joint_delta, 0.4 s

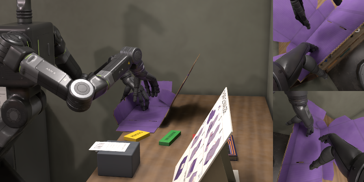R joints 59 9 -54 89 55 -78 -2, 484 74 949, -1 -1 -100, 47 88 -1, 96, tips 15 -12 123, 21 106 124, 4 106 125, -13 107 121, -28 104 102. L joints 20 30 -20 120 31 -93 17, 419 199 874, -11 4 -99, -95 28 12, 96, tips 15 13 123, 21 -104 125, 4 -106 125, -13 -107 122, -29 -104 102. Torso joints 318. Base. Camera 729 -1749 1398, -14 96 -22, 99 14 -2

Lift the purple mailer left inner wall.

R466566512663411401724499t500501500i500500500m500499500r500501500l500501499 L501499497491504496498500t500497501i500499500m500499501r500500500 B500500500
